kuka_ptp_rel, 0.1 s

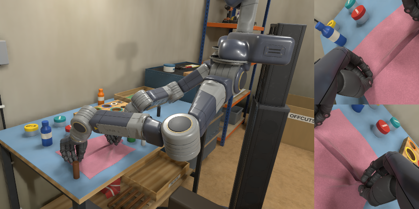R joints -27 57 -59 58 9 -88 80, 497 178 15, 2 0 -100, 99 -13 2, 0, tips 17 36 122, 21 56 123, 4 46 125, -12 47 121, -28 88 110. L joints 65 69 -89 70 92 -52 -38, 564 339 14, 1 0 -100, -81 59 -1, 0, tips 16 -44 122, 21 -57 125, 4 -48 124, -13 -51 122, -29 -54 110. Torso joints 537. Base. Camera 138 969 501, 21 -92 -33, -97 -24 7

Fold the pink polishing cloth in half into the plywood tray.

R: PTP_REL {A1 -0.15, A2 0.27, A3 0.15, A4 -0.09, A5 0.10, A6 -0.18, A7 -0.12}
L: PTP_REL {A1 0.13, A2 0.07, A3 0.06, A4 0.16, A5 0.00, A6 -0.11, A7 0.06}
L: GRIP(44.3)
L: SET_thumb({thumb_x 0.0, thumb_y 5.5, thumb_z 0.3})
L: SET_index({index_x 0.0, index_y -4.2, index_z 0.2})
L: SET_middle({middle_x 0.0, middle_y -6.2, middle_z -0.1})
L: SET_ring({ring_x 0.4, ring_y -4.4, ring_z -0.8})
L: SET_little({little_x 0.7, little_y -1.7, little_z -0.3})
